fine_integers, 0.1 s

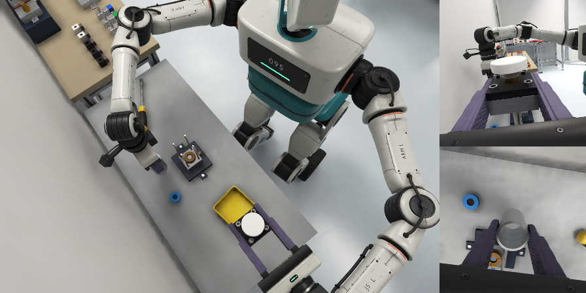R 551 -141 107, 0 0 -100, -20 -98 0, 47. L 520 199 281, -20 -98 0, -98 20 1, 60. Base. Camera 592 265 961, -23 -31 -92, -66 75 -9
55131,-14069,10698,31215,-3174,-40,4690,51999,19871,28078,10624,-12986,10514,5997,0,0,0

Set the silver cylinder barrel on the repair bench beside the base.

55057,-14002,7398,31234,-3188,-21,3860,51941,19858,28233,10626,-13004,10506,4970,-1,2,0
